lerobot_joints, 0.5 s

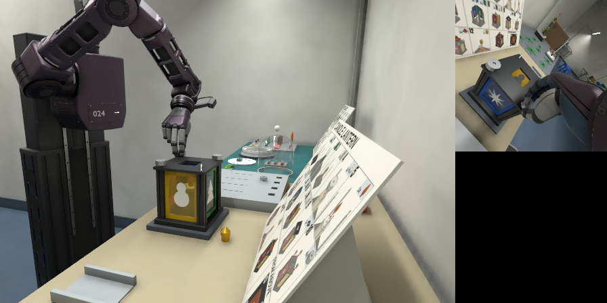R joints 126 -8 -130 107 107 -80 160, 413 0 135, 1 -6 -100, 43 -90 6, 18, tips 12 24 104, 20 54 105, 5 54 105, -8 35 47, -18 35 43. Torso joints 641. Base. Camera 900 -563 287, -51 84 -20, 85 52 2
{"j1.pos": 126.4, "j2.pos": -8.4, "j3.pos": -129.9, "j4.pos": 107.4, "j5.pos": 106.9, "j6.pos": -80.5, "j7.pos": 159.6, "grip.pos": 22, "thumb_x.pos": 11.8, "thumb_y.pos": 23.6, "thumb_z.pos": 103.9, "index_x.pos": 19.5, "index_y.pos": 54.2, "index_z.pos": 105.0, "middle_x.pos": 4.8, "middle_y.pos": 53.9, "middle_z.pos": 105.4, "ring_x.pos": -8.0, "ring_y.pos": 35.2, "ring_z.pos": 47.0, "little_x.pos": -18.2, "little_y.pos": 34.8, "little_z.pos": 42.7, "t1.pos": 641.4, "forward.pos": 0.0, "left.pos": 0.0, "turn_left.pos": 0.0}

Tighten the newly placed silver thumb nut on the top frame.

{"j1.pos": 127.2, "j2.pos": 5.2, "j3.pos": -128.4, "j4.pos": 127.5, "j5.pos": 71.8, "j6.pos": -68.3, "j7.pos": 133.3, "grip.pos": 32, "thumb_x.pos": 11.7, "thumb_y.pos": 20.3, "thumb_z.pos": 104.0, "index_x.pos": 19.6, "index_y.pos": 57.9, "index_z.pos": 104.9, "middle_x.pos": 5.4, "middle_y.pos": 57.7, "middle_z.pos": 105.5, "ring_x.pos": -8.1, "ring_y.pos": 34.9, "ring_z.pos": 47.2, "little_x.pos": -18.0, "little_y.pos": 34.8, "little_z.pos": 42.6, "t1.pos": 641.6, "forward.pos": 0.0, "left.pos": 0.1, "turn_left.pos": 0.0}
